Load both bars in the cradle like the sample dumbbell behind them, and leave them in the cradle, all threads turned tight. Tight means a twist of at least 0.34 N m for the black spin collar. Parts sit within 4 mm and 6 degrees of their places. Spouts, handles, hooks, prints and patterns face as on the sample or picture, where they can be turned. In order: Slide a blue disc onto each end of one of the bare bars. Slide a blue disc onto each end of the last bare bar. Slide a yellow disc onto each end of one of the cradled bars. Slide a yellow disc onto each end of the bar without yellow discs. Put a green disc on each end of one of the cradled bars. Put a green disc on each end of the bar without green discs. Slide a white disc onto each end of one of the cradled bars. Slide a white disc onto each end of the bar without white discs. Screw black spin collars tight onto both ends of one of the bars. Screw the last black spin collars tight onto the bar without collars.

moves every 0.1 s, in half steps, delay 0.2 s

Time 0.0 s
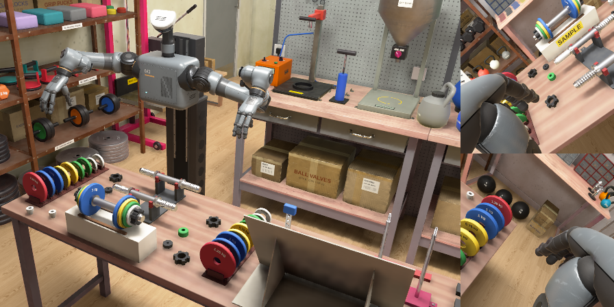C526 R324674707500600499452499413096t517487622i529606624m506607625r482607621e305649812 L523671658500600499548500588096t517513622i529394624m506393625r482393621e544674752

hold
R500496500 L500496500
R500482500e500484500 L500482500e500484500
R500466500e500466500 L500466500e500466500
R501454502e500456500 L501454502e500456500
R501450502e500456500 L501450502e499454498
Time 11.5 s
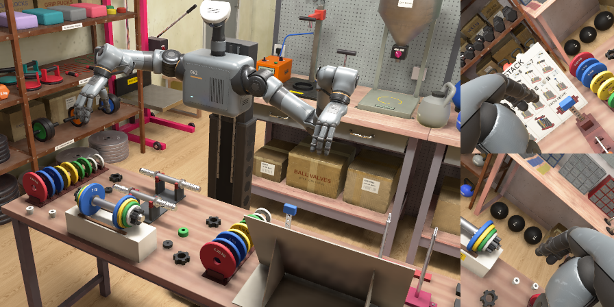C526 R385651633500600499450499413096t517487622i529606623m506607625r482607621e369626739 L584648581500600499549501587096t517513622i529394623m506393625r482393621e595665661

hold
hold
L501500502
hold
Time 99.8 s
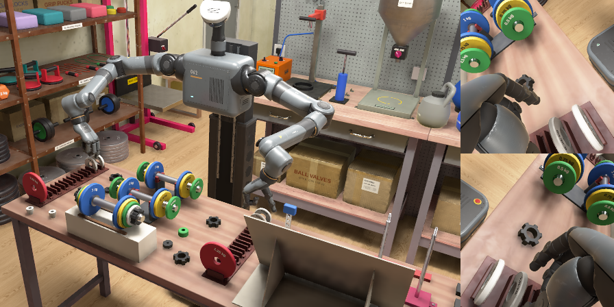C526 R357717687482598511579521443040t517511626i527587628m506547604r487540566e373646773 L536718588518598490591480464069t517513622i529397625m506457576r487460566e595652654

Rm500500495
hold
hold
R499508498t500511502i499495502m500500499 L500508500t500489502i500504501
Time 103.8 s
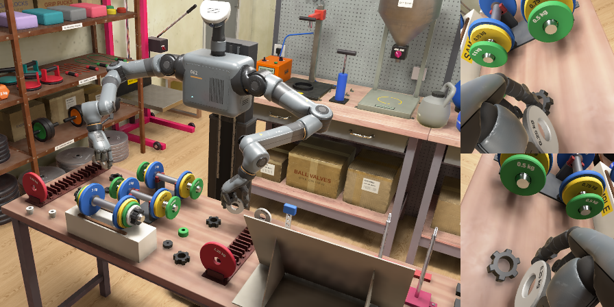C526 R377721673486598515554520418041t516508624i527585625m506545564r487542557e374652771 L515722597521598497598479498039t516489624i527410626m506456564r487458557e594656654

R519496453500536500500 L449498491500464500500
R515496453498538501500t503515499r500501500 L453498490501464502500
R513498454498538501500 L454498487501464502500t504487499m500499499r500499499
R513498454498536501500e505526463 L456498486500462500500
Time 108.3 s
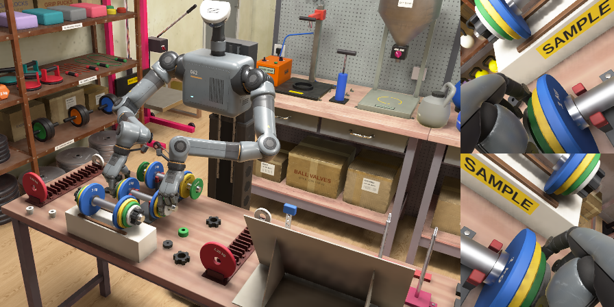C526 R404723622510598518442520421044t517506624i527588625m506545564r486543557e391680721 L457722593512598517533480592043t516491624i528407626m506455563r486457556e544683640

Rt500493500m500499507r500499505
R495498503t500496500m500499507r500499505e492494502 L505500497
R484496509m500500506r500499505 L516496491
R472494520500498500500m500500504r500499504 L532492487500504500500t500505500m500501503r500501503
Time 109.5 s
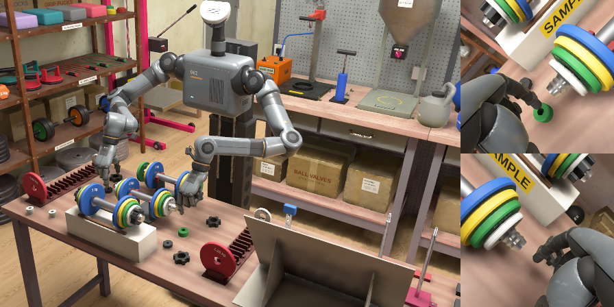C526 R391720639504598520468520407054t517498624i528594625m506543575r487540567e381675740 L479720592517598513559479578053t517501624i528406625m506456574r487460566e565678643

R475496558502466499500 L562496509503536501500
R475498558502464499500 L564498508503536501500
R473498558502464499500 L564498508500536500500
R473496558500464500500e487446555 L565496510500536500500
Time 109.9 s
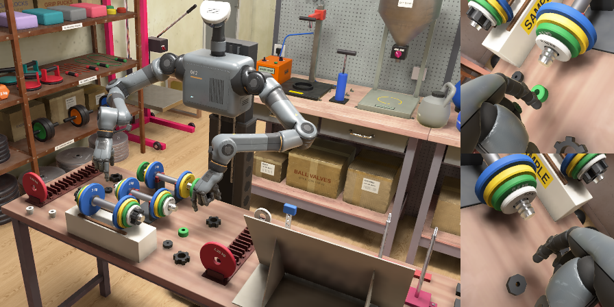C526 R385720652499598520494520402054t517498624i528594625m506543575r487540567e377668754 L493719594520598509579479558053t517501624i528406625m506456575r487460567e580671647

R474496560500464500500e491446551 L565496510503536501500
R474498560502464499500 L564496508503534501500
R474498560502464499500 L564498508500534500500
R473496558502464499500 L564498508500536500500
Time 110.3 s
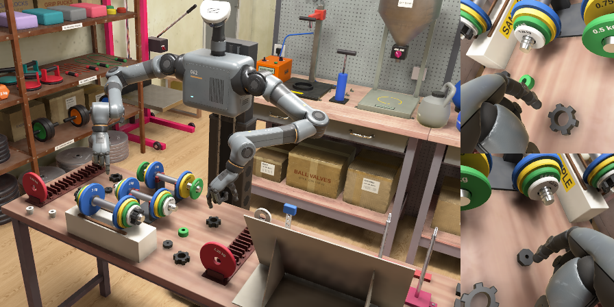C526 R379719665493598519521520404054t517498624i528594625m506543575r487540567e374658766 L507718596521598503592479534053t517501624i528406625m506456575r487460567e591661652

R473496558502464499500 L564496508502536499500
R474496560500464500500 L564496508502536499500
R474498560500464500500 L565496510502536499500
R473498558502464499500 L565498510500536500500
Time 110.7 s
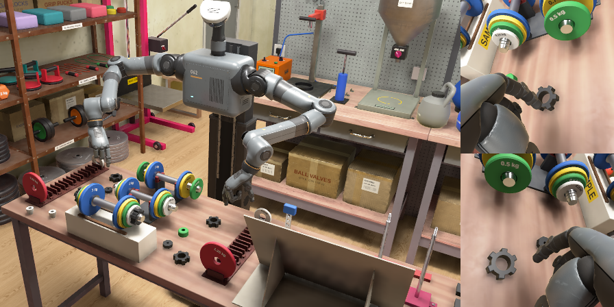C526 R374718678488598517546520414054t517498624i528594625m506543575r487540567e374647775 L521718598521598498597479509053t517501624i528406625m506456575r487460567e598651657

R472500557502464499500 L563500506500536500500
R472506552502466499500 L557506500502536499500
R470514542502468499500 L550512495502534499500
R474516528500474500500 L537516493502526499500
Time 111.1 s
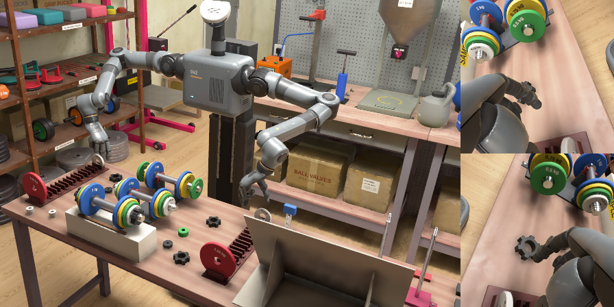C526 R368718690484598513567520429054t517498624i528594625m506543575r487540567e375638780 L535717599520598492596479482053t517501624i528406625m506456575r487460567e602646662

R481514515500482500500 L523514492500516500500
R489508509502490499500 L511510496500510500500
hold
L502500499
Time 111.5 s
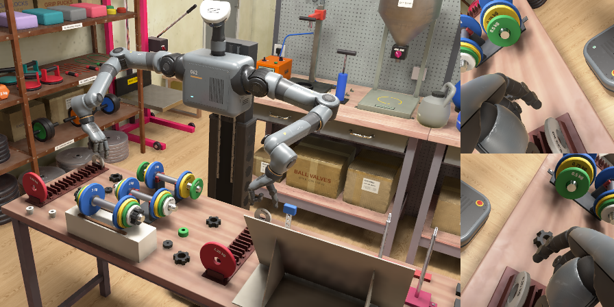C526 R363721695482598510579520442054t517498624i528594625m506543575r487540567e376638781 L542720598518598490592479466053t517501624i528406625m506456575r487460567e602647662

hold
hold
R499512498 L499510498
R499526498499498503500 L499524498
R499538498 L499538498
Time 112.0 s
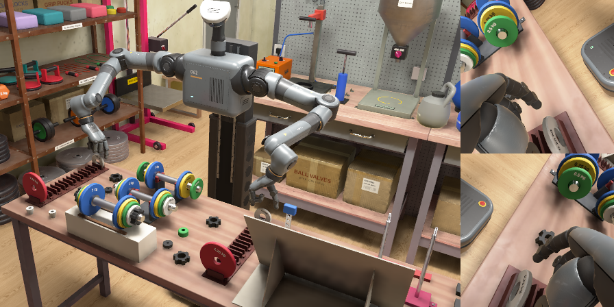C526 R362721696482598510579520442054t517498624i528594625m506543575r487540567e376639781 L542721598518598490591479465053t517501624i528406625m506456575r487460567e602647662

R498542497 L499546498
R499538498 L500540500
R500530500 L500528500500500500500
R501516502 L498516501
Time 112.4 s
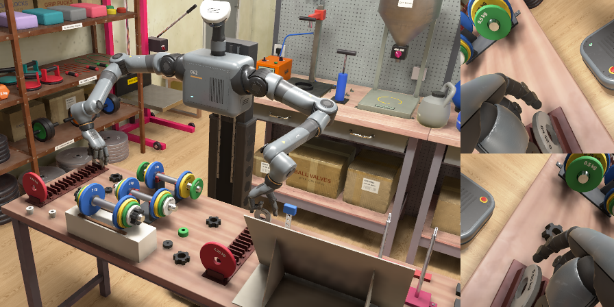C526 R362730695481598510579521443054t517498624i528594625m506543575r487540567e376645780 L542729597519598490591479465053t517501624i528406625m506456575r487460567e600652661

hold
hold
hold
R500500500t500502500i500498500 L502500499t500498500i500503500
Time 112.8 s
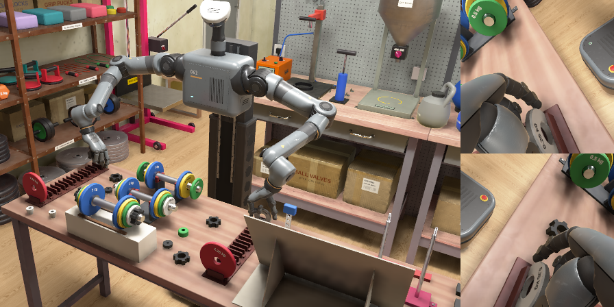C526 R362733695481598510579521443054t517498624i528594625m506543575r487540567e376648779 L542732597518598490591479465053t517501624i528406625m506456575r487460567e599654661

Rt500507500i499492500 Lt500492500i499509500
R500502500t500511500i499489500 Lt500489500i499512500
Rt500510500i499490500 Lt500499500i500502500
R500500500t500501500i500499500 Lt500497500i500505500m500500499r500500499
Rt501505500i500495500m500500498r500500498 L500500500t500490500i499511500m500500497r500500497
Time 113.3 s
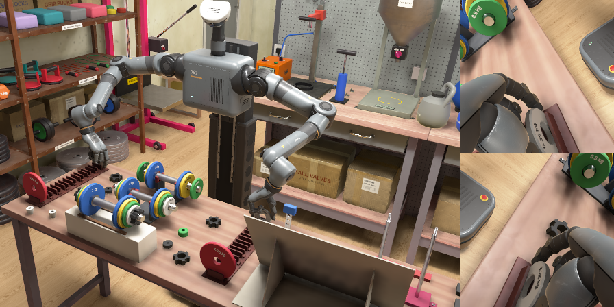C526 R362733695481598510579521443043t517505624i527586625m506543575r487540567e376648779 L542732597518598490591479465043t517494624i527413625m506456575r487460567e599654661

Rt501512500i499489499m500500497r500500497 Lt501485500i499515500
Rt501514500i499487499m500500497 Lm500500497r500500497
Rt501517499i499484498m500500497r500500497 Lt502484499i499516498m500500497r500500497
R500496500i499484499m500500497r500500497 Li499516498m500500497r500500497
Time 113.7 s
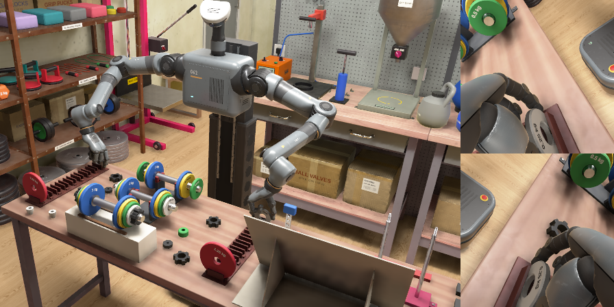C526 R362733695481598510579521443042t516506624i527585625m506543573r487540565e376648779 L542732597518598490591479465041t516494624i527415625m506456572r487459564e599654661

R500488500m500500497r500500497 L500490500m500500497r500500497
R500476500m500500497r500500497 L500478500m500500497r500500497
R502462499 L498462501
R507452496500504500500t503515499m500500497r500501497 L493452504500498500500m500500497r500499498
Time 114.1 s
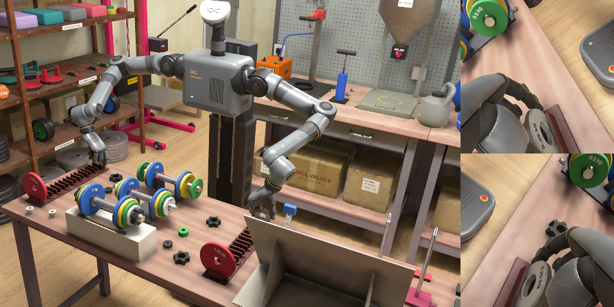C526 R362731695481598510579521443040t516507624i527585625m506544569r487540561e376647780 L542731597518598490591479465041t516493624i527415625m506456568r487459560e600654661

R523460487500510500500 L477462513500490500500
R539476476500516500500m500500497r500501498 L463478523500482500500
R557488466500524500500 L444488531500476500500m500499498r500499499e503490501
R569490459500532500500 L429492537502470499500e501492497
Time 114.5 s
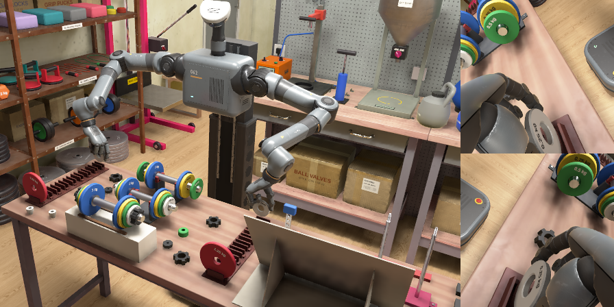C526 R365723694481598511576521439041t516507623i527585625m506544566r487541558e376642781 L539723599519598491593479469041t516493624i527415625m506456565r487459558e601650662

R567490460499534498500m500501499r500501499 L431496536500466500500
R559492462497536499500 L439496530500464500500
R550496467498538501500 L448496526500462500500
R543496471500538500500 L453496522500462500500
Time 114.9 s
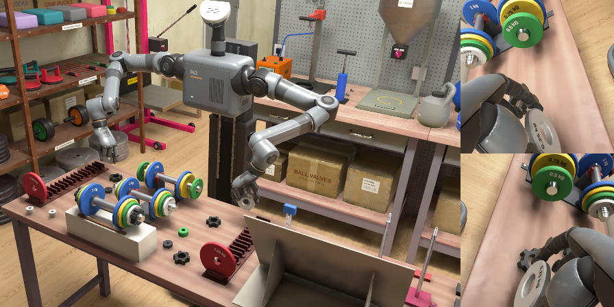C526 R379722685485598515560521423041t516507623i527585625m506544564r487542557e376642780 L525722606521598495597478491041t516493624i527415625m506455563r486458557e601648662

R538496474500536500500 L458498519500464500500
R535498476500536500500 L461498517501464502500
R531498478500538500500 L465498515501464502500
R530496479497538499500 L467498514500464500500
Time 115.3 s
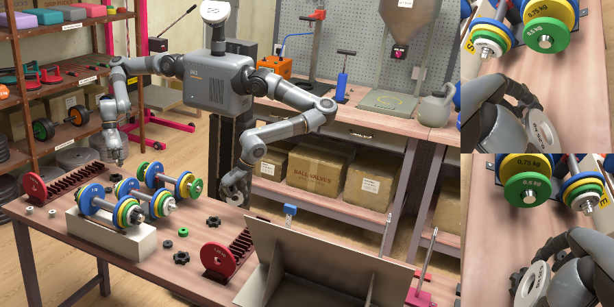C526 R389721679489598519537521409041t516507623i527585625m506545564r486543556e376648779 L515722611522598501596478518041t516493624i527415625m506455563r486458557e600651661

R527498478498536501500 L468498513500464500500
R525500479500536500500 L467498511500464500500
R525498479500536500500 L469498510500464500500
R528496480500538500500 L470500512500462500500
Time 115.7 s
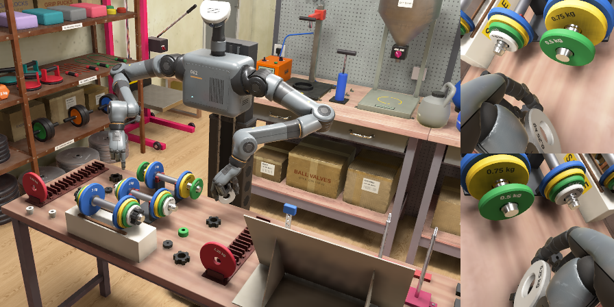C526 R395721675495598521510521403041t516507623i527585625m506545564r486543556e377656777 L507722614520598507587479544041t516493624i527415625m506455563r486458557e598658661

R528496480498536501500 L470498512500464500500
R526498481498536501500 L468498513500464500500
R526498481500536500500 L468498513499464498500
R525498479500536500500e511536466 L470498512499464498500
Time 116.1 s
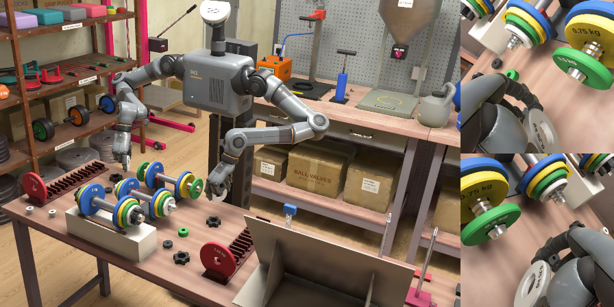C526 R401721670500598521483521404041t516507623i527585625m506545564r486543556e379666772 L500722616517598512572479566041t516493624i527415625m506455563r486458557e594667661

R525498479500536500500 L470498512500464500500
R526498481500534500500 L472498511500466500500
R523500485500530500500 L475498509500470500500
R518500488500524500500 L480498509500476500500
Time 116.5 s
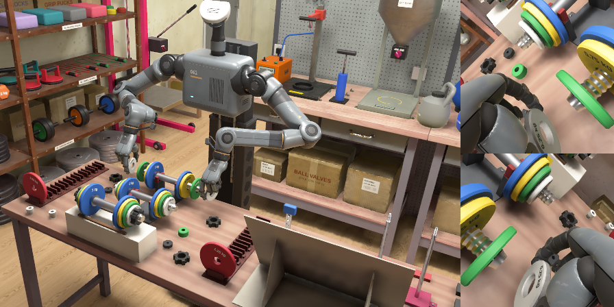C526 R406721666506598520457521412041t516507623i527585625m506545564r486543556e382675765 L494722619513598516551479584041t516493624i527415625m506455563r486458557e587676660

R511498491500516500500 L486498508500484500500
R507498496500510500500 L491498505500490500500
Lt503485500
R502498499500502500500 L498498501
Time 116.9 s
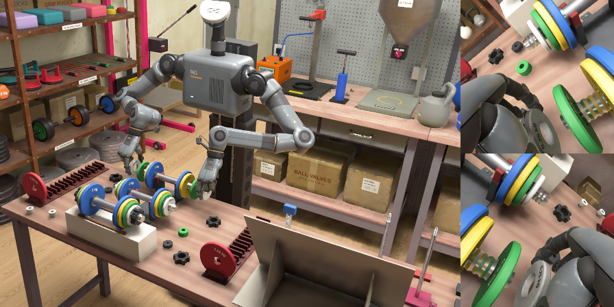C526 R410721663510598519444521420041t516507623i527585625m506545564r486543556e386681759 L490722621510598518537479591041t516493624i527415625m506455563r486458557e581682660

hold
hold
R507504501 L493500504499500498500
R513508499499498498500 L486502508
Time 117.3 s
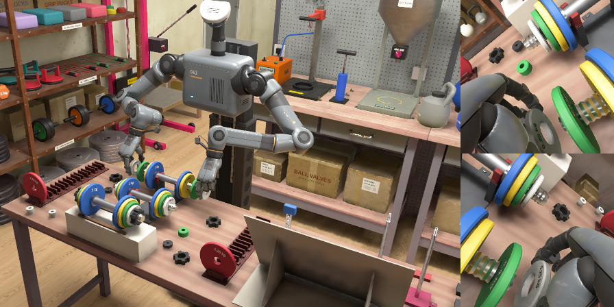C526 R410721663510598519442521421041t516507623i527585625m506545564r486543556e386681758 L489722621510598518536479591042t517493624i527415625m506455563r486458557e580683659

R519508494 L479502512
R523504492 L476500514499500498500
R525500488500498500500 L474500515
R525498488 L476498514
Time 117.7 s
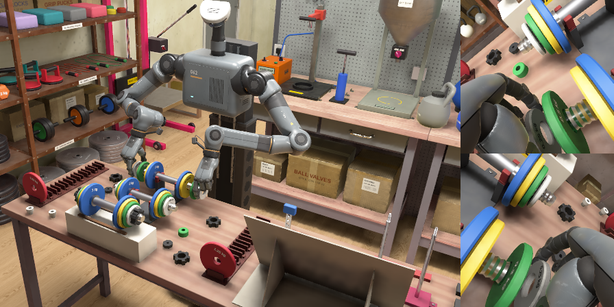C526 R413723662511598518443521421041t516507623i527585625m506545564r486543556e387683757 L486722623511598518535479591042t517493624i527415625m506455563r486458557e577684658

R531498485 L470498517
R533498482 L465498519
R530498483 L469498518
R520498491 L479498512
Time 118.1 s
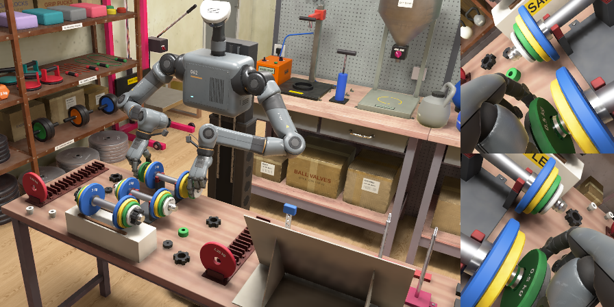C526 R420723659510598519444521420041t516507623i527585625m506545564r486543556e389685752 L480722626512598518535479591042t516494624i527415625m506455563r486458557e572687657

R511498496 L490498506
hold
hold
hold
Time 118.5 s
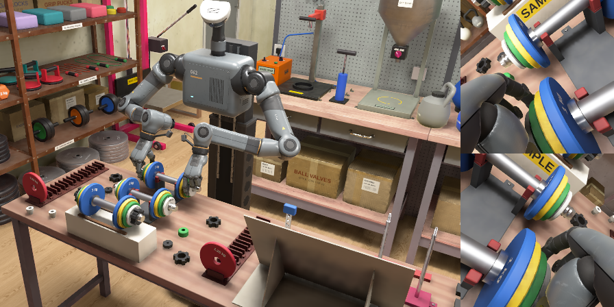C526 R423723657510598519444521420041t516508623i527585625m506545564r486543556e391687748 L476722628512598518535479591042t516494624i527415625m506455563r486458557e567689656

R500500500t502510500i499489499 L501502502t502489500i499510500
R500502500t501502500i500497500 Lt501498500i500502500
Rt500499500i500501500 Lt500501500i500499500
Rt500499500i500501500 Lt500502500i500499500
Rt500498500i500501500 Lt500502500i500499500
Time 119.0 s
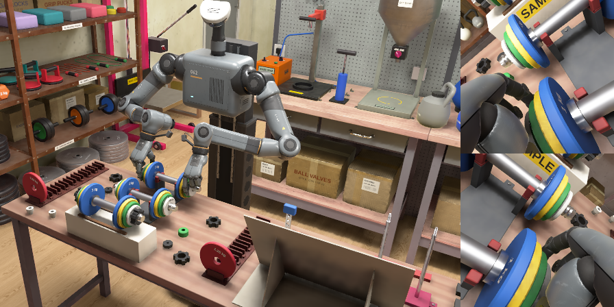C526 R423723657510598518444521420042t516507623i527586625m506545564r486543556e391687748 L476722628511598518535480591043t516494624i527414625m506455563r486458557e567689656

Rt500497500i500502500 Lt500502500i500498500
Rt500493500i501507500m500499503r500499502 Lt501507500i501492500m500501503r500501502
R499498503i501508500m500500506r500498506 L502500499i501491500m500501507r500501505
R490496506i501504500m500500506r500498508 L509498495i501495500m500502507r500502506
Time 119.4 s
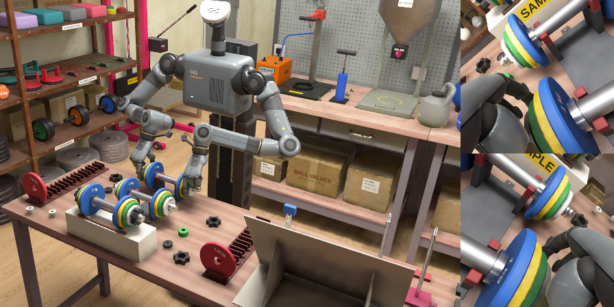C526 R423723657510598519444521420046t516504623i527589625m506544564r486543556e391687748 L476723628512598518535479591047t516497624i527412625m506455563r487458557e567689656

R477494513t501498500m500500506 L520494487t500501500m500500506r500501506
R460492522497502502500m500500505r500500504e479480537 L534492474499504503500t500499500i500501500m500500505r500501505
R443492529495504503500m500500504e475472553 L545492461496510505500r500500503
R426496536492506507500r500500502 L543494449492520507500
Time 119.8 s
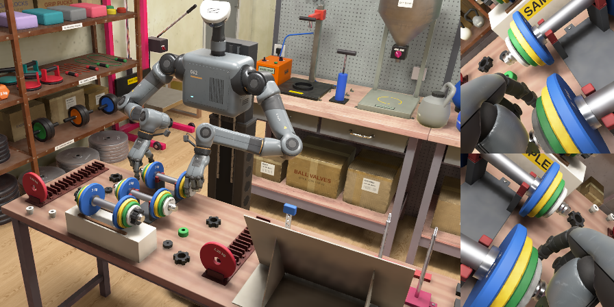C526 R420722659510598518444521420054t517499623i528594625m506544571r487540564e390686750 L479722626511598518536480591055t517503624i528405625m506457572r487460564e569688656

R415496540487510510500 L538496440491528509500r500500501
R411500542485512510500m500500501 L536498437491530509500
R412504540485512510500 L536502437490530510500e549450505
R425510535487510510500 L536506437491532512500
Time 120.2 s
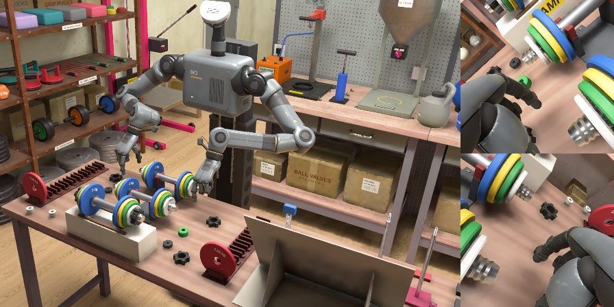C526 R403721667506599510438511422054t517498623i528594625m506544574r487540566e385679765 L488721614509599511551486585054t517502624i528406625m506457574r487460566e581681658

R442516528488508507500 L536506437491530512500
R465522515 L531508444491526509500
R485522506 L523514455493520508500
R497514502499500503500 L514520472496512505500
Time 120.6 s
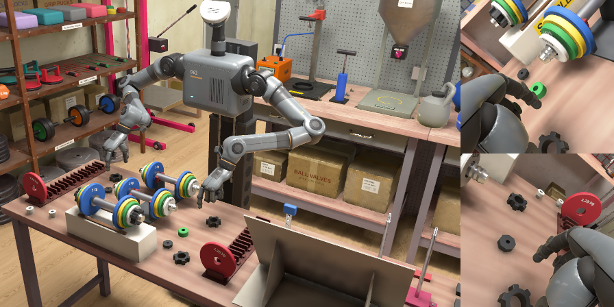C526 R388724673501600500433501426054t517498623i528594625m506544575r487540567e386671780 L495722600503600503570496571054t517502624i528406625m506457574r487460567e590671659

L508522489497506502500
L502514499498502501500
hold
L500500500
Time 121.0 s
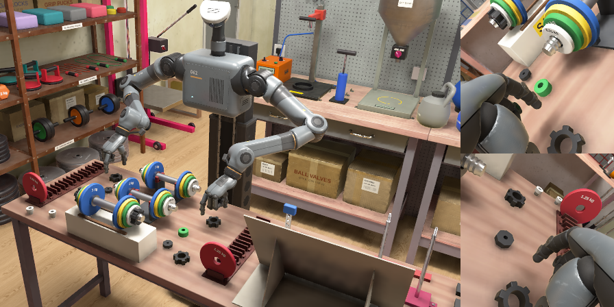C526 R387726674500600500433500426054t517498623i528594625m506544575r487540567e387672782 L498726595500600500576500565054t517502624i528406625m506457574r487460567e592668659

hold
R500502500t500503500i500497500 L500502500t500498500i500503500
R499514503502502499500t500505500i500495500 L499506503t500496500i500505500
R498526505t500505500 L499516503t500496500i500505500
R500538504500502500500t500505500i500495500 L499528503t500496500i500505500
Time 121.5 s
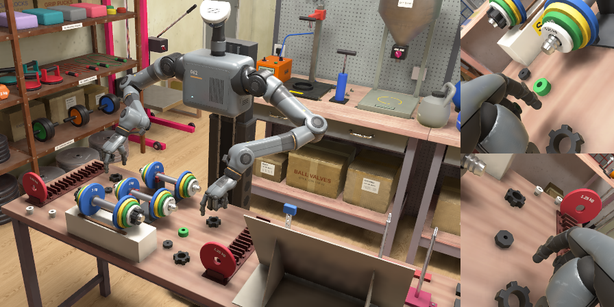C526 R387727674500600500432500426052t517500624i528593625m506544575r487540567e387672782 L498726595500600500576500565052t517500624i528408625m506457574r487460567e592668659

R500548504t500505500i500495500e509514500 L498538505500498500500t500496500i500505500
R499542503t500505500i500495500m500500499 L498540505t500496500
R500530500t500501500i500498500m500499500 L499536503t500498500
R500516500t500504500i500495500m500500499 L500526500t500492500i499508500m500500499r500500498
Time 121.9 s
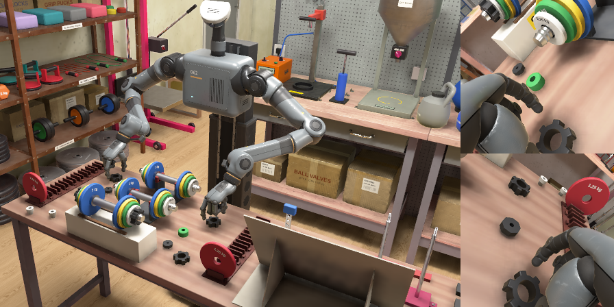C526 R387736675500600501431500427042t517506624i527586625m506544575r487540567e389674782 L498733596500600500576500565043t517495624i527414625m506457574r487460567e591671660

Rt499500500i500501500m500500501 L500520500t500501500i500501500m500499501r500499500
Ri500501500 L500510500t500494500i500506500m500500499r500500499
R500500500t500499500 Lt500502500i501496500m500500501r500500501
Rt500499500
